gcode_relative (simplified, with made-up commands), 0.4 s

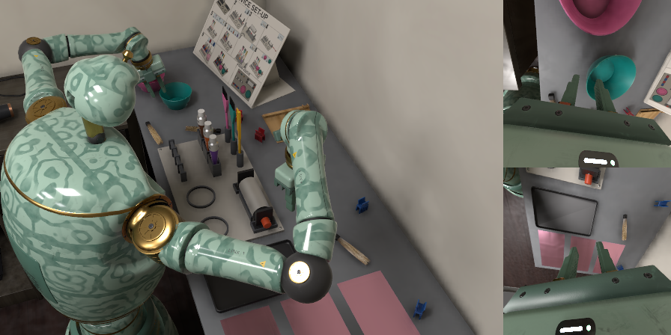R 380 -334 262, 0 0 -100, 100 3 0, 34. L 512 448 66, 24 -10 -97, 89 -37 26, 30. Base. Camera -234 -864 1160, 47 53 -70, 75 -66 0

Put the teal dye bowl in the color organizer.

T2 G91 G1 X4.3 Y-1.7 Z-18.0 A0.0 B0.1 C0.0 S29.6
